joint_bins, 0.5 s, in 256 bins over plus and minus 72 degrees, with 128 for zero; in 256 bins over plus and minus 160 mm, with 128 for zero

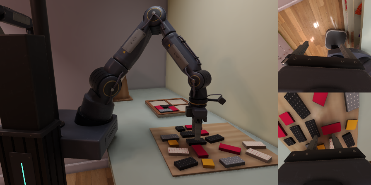R joints 47 25 -60 109 38 44 -40, 32 -581 77, 0 0 -100, -100 -7 0, 48. L joints 1 -4 3 106 -20 80 5, 341 286 314, 0 0 -100, 0 -100 0, 110. Torso joints 523. Base. Camera -722 -454 436, 96 13 -25, 14 -99 -1

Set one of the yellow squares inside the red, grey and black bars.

167 140 140 110 140 139 106 112 128 128 128 128 128 128 128 255 128 128 128 128
